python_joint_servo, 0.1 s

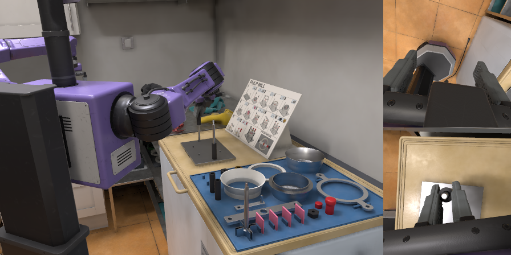R joints 103 13 54 44 124 63 -55, 729 -104 154, 29 39 -87, 80 -60 0, 19. L joints 158 60 32 99 82 112 -148, 470 380 292, 0 0 -100, 70 -71 0, 94. Torso joints 688. Base. Camera -587 -645 567, 87 38 -32, 39 -92 -5
right.servo_j([1.801, 0.235, 0.943, 0.768, 2.167, 1.093, -0.961])
right.gripper.move(0.019)
left.servo_j([2.755, 1.045, 0.554, 1.733, 1.427, 1.948, -2.582])
left.gripper.move(0.094)
torso.move(0.688)
base.move(0.000, 0.000, 0.000)

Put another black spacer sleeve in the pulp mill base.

right.servo_j([1.725, 0.233, 0.951, 0.761, 2.166, 1.019, -0.955])
right.gripper.move(0.000)
left.servo_j([2.754, 1.045, 0.554, 1.733, 1.428, 1.947, -2.582])
